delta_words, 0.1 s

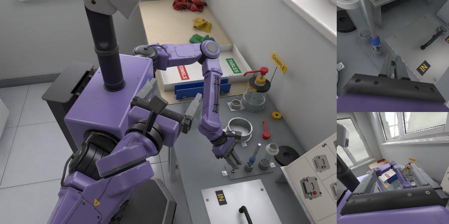R 13 364 388, 40 7 92, 91 7 -40, 94. L 280 891 521, 57 69 -44, -60 0 -80, 15. Base. Camera 962, 0 74 67, 100 0 0

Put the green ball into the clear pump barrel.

R right 0 L right 4 up 70 away 1 close 3 B500500500
